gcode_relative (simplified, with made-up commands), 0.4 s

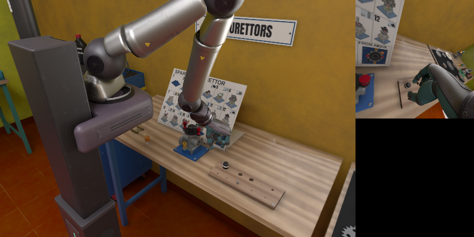R 354 -204 114, 0 1 -100, 77 -64 0, 14, tips 15 26 125, 15 66 126, 7 44 74, -9 40 66, -21 39 60. Base. Camera -316 -592 657, 66 58 -48, 65 -76 -2

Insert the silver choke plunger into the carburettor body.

G91 G1 X-16.8 Y-55.8 Z-17.9 A0.0 B-0.1 C-9.5 S0.0
M100 (thumb) 0.8 12.2 -3.8
M100 (index) 1.8 -11.2 -3.4
M100 (middle) 0.0 0.0 -1.1
M100 (ring) -0.9 0.1 -0.2
